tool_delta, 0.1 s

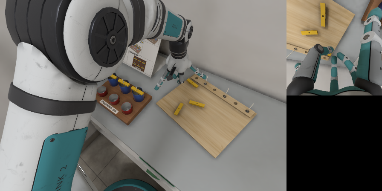R 98 536 489, 5 100 7, -15 -6 99, 17, tips 0 -16 146, 109 -36 133, 9 13 146, -10 14 146, -108 -35 133. Base. Camera 672, -10 80 60, 99 12 0

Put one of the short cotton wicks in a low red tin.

R448507508498498509502t500498500i504499496m501501500r500500501l495498495 B500500500
